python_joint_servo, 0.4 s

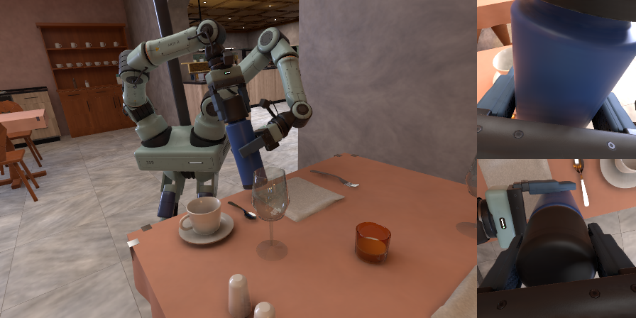R joints -41 63 58 58 -67 86 -134, 257 326 1018, 15 25 -96, 64 -76 -10, 73. L joints 99 26 56 113 43 64 26, 283 339 909, 54 -77 -35, -84 -47 -26, 77. Torso joints 279. Camera 1003 494 1156, -92 -21 -34, -19 98 -7
right.servo_j([-0.709, 1.099, 1.017, 1.006, -1.170, 1.496, -2.346])
right.gripper.move(0.073)
left.servo_j([1.730, 0.451, 0.977, 1.964, 0.753, 1.109, 0.454])
left.gripper.move(0.077)
torso.move(0.279)

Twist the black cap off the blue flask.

right.servo_j([-0.709, 1.108, 1.036, 1.003, -1.194, 1.511, -2.725])
right.gripper.move(0.088)
left.servo_j([1.731, 0.447, 0.977, 1.963, 0.753, 1.115, 0.458])
left.gripper.move(0.066)
